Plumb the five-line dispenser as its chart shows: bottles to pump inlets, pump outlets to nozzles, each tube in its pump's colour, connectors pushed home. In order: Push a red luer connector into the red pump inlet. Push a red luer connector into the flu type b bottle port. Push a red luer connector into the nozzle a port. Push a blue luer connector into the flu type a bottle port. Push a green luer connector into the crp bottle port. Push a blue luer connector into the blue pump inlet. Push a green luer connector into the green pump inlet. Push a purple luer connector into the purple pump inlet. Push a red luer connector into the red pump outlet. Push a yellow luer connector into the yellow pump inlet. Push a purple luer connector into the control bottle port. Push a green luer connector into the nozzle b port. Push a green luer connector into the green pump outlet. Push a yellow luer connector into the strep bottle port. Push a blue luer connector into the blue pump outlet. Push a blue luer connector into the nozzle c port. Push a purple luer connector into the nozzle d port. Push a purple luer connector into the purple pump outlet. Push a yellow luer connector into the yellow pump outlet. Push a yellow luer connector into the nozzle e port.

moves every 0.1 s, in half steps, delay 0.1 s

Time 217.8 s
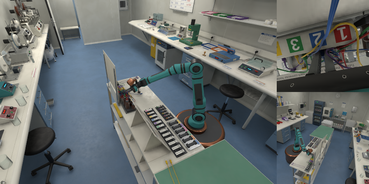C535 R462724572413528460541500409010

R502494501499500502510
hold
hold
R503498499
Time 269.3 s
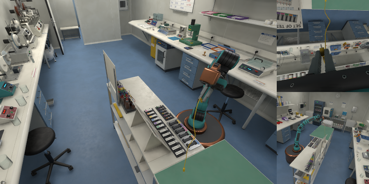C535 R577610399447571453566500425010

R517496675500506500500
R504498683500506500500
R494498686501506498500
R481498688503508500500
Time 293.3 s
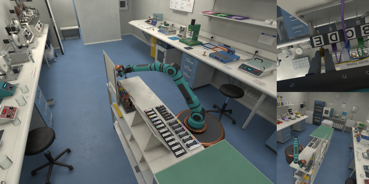C535 R421719644412528461540500409011

R503524499
hold
R503504499
R503496499
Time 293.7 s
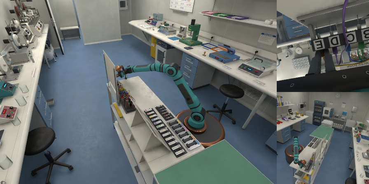C535 R421721644412527461540500409011

hold
hold
hold
R503496499500500500510
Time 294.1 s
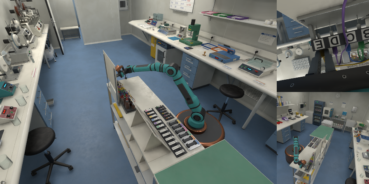C535 R421721644412528461541500409011

hold
hold
hold
R507492499
R524482506
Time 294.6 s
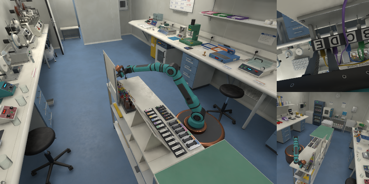C535 R421721644412528461541500409021

R545468513
R577452510504500495500
R600440496507498488500
R618438471511498479500
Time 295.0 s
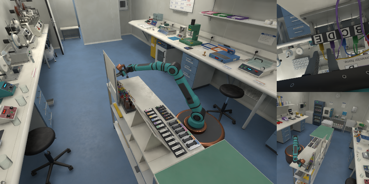C535 R428717646413529461540500409021

R624440452512500473500
R624446437515500467500
R625448431516500465540
R626450429516500463540
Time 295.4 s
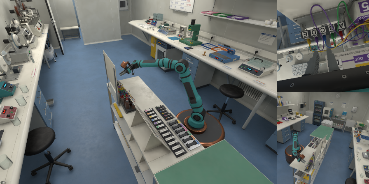C535 R446708639418543463541500409024

R628450430515500465540
R627450427515500465523
R626450427515500465500
R626450427516500463500
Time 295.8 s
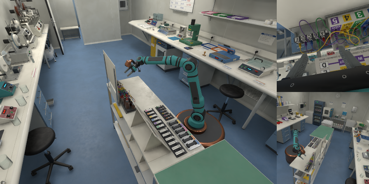C535 R466701628427560468541500409080

R626448429516500463500
R627448429516500463500
R625448428515500465500
R622450431515500465500
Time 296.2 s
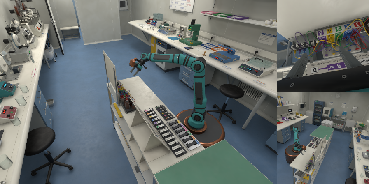C535 R485694617440575474541500409080

R616454435514500467500
R598462445512498473500
R576470457508498477500
R549480473
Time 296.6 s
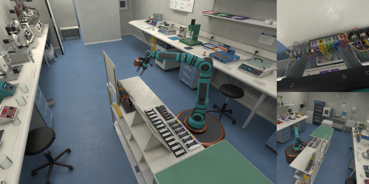C535 R502687608453586480541501409080

R524488484501500492500
hold
hold
R503496497
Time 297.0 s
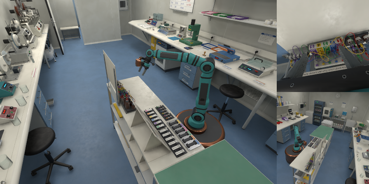C535 R506686605457588481541500409080

hold
hold
hold
hold
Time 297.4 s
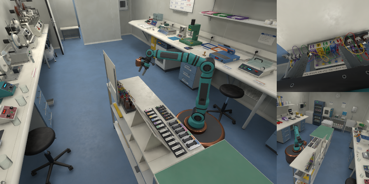C535 R506686605457588481541500409080

hold
hold
hold
hold
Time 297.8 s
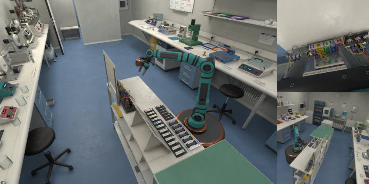C535 R506686605457588481541500409080

done
